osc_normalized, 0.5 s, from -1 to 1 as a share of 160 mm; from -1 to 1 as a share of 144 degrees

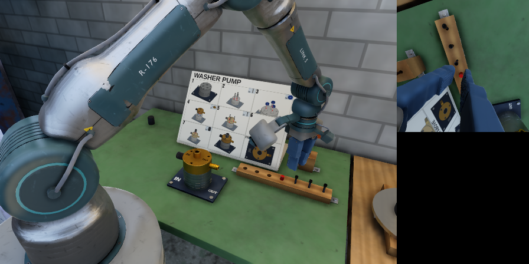R 537 -330 101, -1 1 -100, -82 57 1, 17. Base. Camera -146 -342 601, 77 37 -52, 43 -90 -2

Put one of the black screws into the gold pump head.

[0.019, -0.049, -0.109, -0.001, -0.002, 0.013, 0.62, 0.000, 0.000, 0.000]
